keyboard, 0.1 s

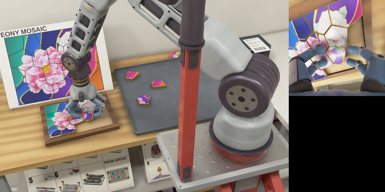R -245 878 986, 2 100 0, 100 -2 1, 49, tips 18 -33 132, 18 33 132, -18 32 132, -18 -33 131. Base. Camera 903, -2 63 78, 100 4 0

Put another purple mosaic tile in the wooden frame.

> d2 r3 w1 ring 0 2 0
